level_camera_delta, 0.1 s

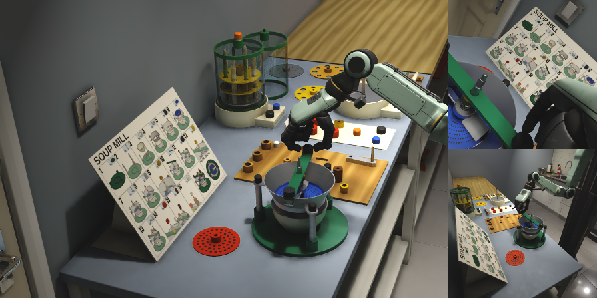R 160 890 1546, -3 100 0, -100 -3 3, 16, tips 22 32 129, 23 80 131, 8 53 89, -14 48 80. Base. Camera 1059, -3 49 87, 100 6 0

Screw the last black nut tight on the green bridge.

R499500500499466499501i500500499m500500500r500500500 B500500500
